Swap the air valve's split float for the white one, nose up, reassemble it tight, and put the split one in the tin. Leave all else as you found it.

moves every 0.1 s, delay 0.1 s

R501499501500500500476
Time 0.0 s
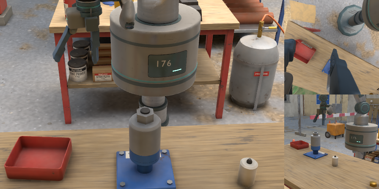C532 R464623495500600500596500527090e494488550

R504498496500505500500
R510496488500513500500
R516495478500522500500
R522494469500530500500
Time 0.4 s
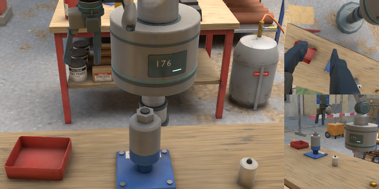C532 R467622491500600500599500515066e495488549

R524493463500536500500
R525492461499539500500
R524492461499541500500
R523493461499541500500
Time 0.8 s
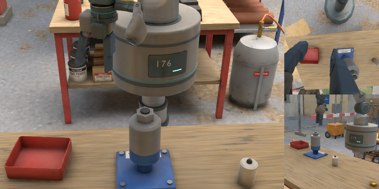C532 R477620475499600501592501462066e499491542

R522496461499541499500
R521497462499541499500
R520498464499541500500
R519498465499540500500
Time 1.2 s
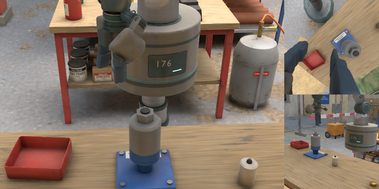C532 R486618458500600501554500416066e502496533

R518500466499540500500
R518502467499541500500
R517502470500539500500
R516502474500536500500
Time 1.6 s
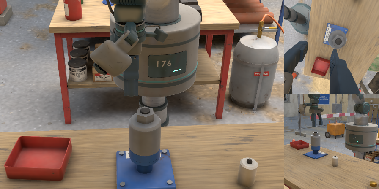C532 R494619444500600500496500400066e505502523

R514501479499530500500
R511501486499522500500
R506500493499513500500
hold
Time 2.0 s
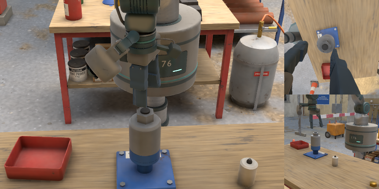C532 R499620435500600500458500409066e507508517

R501498501
hold
hold
hold
hold
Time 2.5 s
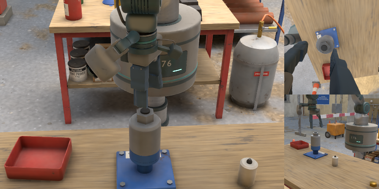C532 R500620435500600500456500410066e507508517

R501498502
hold
R501498502
R501498502
hold
R501500502500500500492
R500508503
R500517505500499500490
R500522505
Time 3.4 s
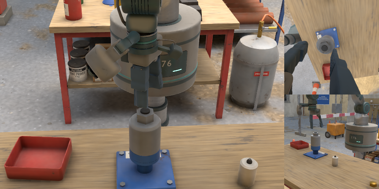C532 R500621435500600500456500410066e507508516

R500521503
R500519502
R501515502
R502507504
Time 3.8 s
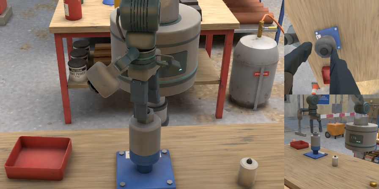C532 R499631436500600500457500410056e507511513

R502501504
R502498504
hold
hold
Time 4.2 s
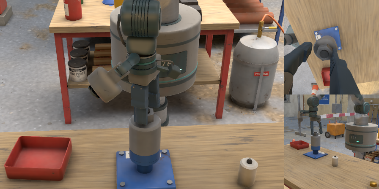C532 R500633437500600499457500410056e507512513

R501498503500500500460
R501498503500500500460
R501498503501500500460
R502498503501500500460
R502498503500500500490
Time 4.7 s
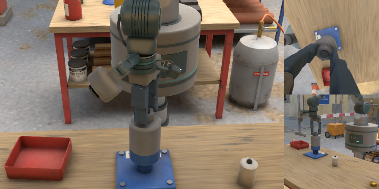C532 R499633437500600500457500410039e507512513

R502498503500499500490
R502498503500499500490
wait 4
R502499502500493500500
R504499502500484500500
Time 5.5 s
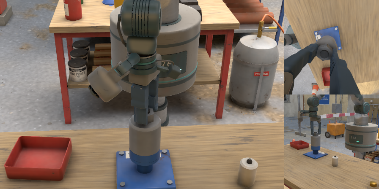C532 R500633437500600499456500410039e507512513

R506499502500473500500
R507499502500464500500
R509499503500453500500
R511499504500445500500
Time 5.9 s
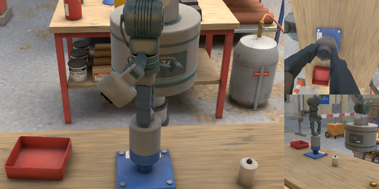C532 R501633436500600500490500401039e508512513

R511499506500441500500
R510499508500441500500
R508499509500441500500
R507499510500441500500
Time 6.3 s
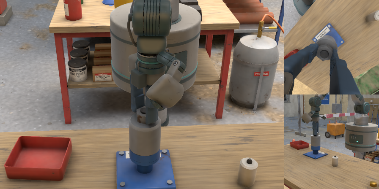C532 R505633438500600500567500426039e510511513

R505499511500441500500
R503499512500441500500
R501499512500441500500
R499499511500441500500
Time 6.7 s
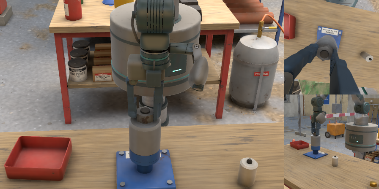C532 R506633442500600499600500505039e510509516

R497499510500441500500
R495499509500441500500
R494499507500441500500
R493499506500441501500
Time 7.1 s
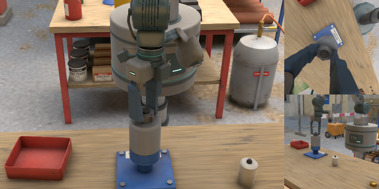C532 R504633446501600499560500580039e509507518

R493499503500441501500
R493499502500441501500
R493499499500441501500
R494499498499440501500
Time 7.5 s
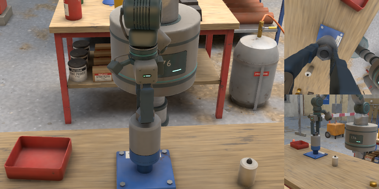C532 R500633446501600500477500597039e507507518

R495499496499440500500
R497499495499445500518
R499499498499465500500
hold
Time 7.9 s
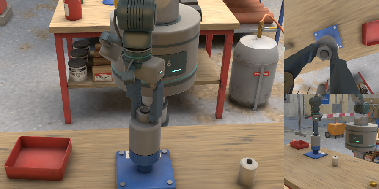C532 R497633444500600500411500546039e506508516

R502499502499498500500
hold
hold
R502499501500505500500
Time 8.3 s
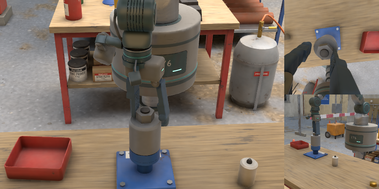C532 R497633444500600500406500535057e506508516

R502498506500525500500
R503498511500546500500
R506498512500557499500
R510498509500559499500
